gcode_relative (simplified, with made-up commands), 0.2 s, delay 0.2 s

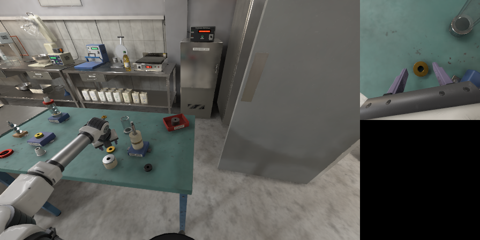R 812 312 46, 38 20 -91, 48 -88 1, 64. Base. Camera 256 -13 599, 79 -12 -60, -14 -99 0

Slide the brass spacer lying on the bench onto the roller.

G91 G1 X0.2 Y0.1 Z-9.8
